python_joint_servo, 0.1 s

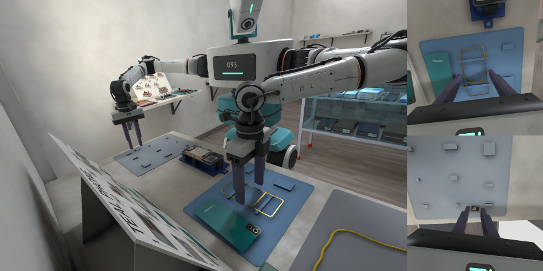R joints 103 58 -113 98 96 -78 -40, 471 -326 29, 0 0 -100, 98 -20 0, 33. L joints 98 55 -105 111 92 -81 -35, 427 253 31, -1 0 -100, -100 0 1, 84. Torso joints 343. Base. Camera 798 489 393, -63 -67 -40, -70 71 -10
right.servo_j([1.804, 1.007, -1.967, 1.714, 1.668, -1.357, -0.698])
right.gripper.move(0.033)
left.servo_j([1.718, 0.963, -1.834, 1.935, 1.607, -1.409, -0.608])
left.gripper.move(0.084)
torso.move(0.343)
base.move(0.000, 0.000, 0.000)

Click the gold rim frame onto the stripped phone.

left.servo_j([1.718, 0.964, -1.835, 1.944, 1.596, -1.405, -0.599])
